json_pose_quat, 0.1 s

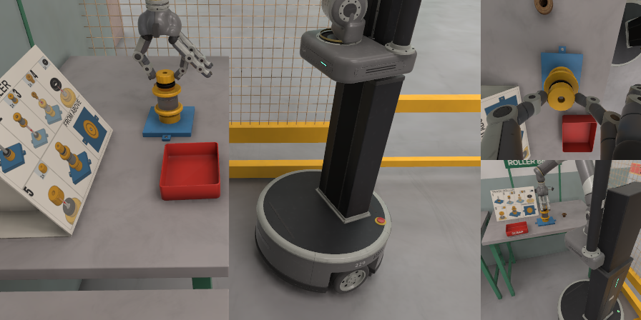R 653 31 1028, 0 0 -100, -93 36 0, 49, tips 0 -37 175, 30 123 159, 0 35 178, -30 123 159. Camera 850 1088 1490, -31 -75 -59, -93 37 1
{"arm": {"position": [0.653, 0.031, 1.028], "rotation": [0.001, -0.565, 0.825, -0.002], "gripper": 0.049, "thumb": [0.000, -0.037, 0.175], "index": [0.030, 0.123, 0.159], "middle": [0.000, 0.035, 0.178], "ring": [-0.030, 0.123, 0.159]}}

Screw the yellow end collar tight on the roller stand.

{"arm": {"position": [0.653, 0.032, 1.027], "rotation": [0.001, -0.562, 0.827, -0.002], "gripper": 0.032, "thumb": [0.000, -0.025, 0.173], "index": [0.030, 0.121, 0.160], "middle": [0.000, 0.016, 0.173], "ring": [-0.030, 0.121, 0.160]}}
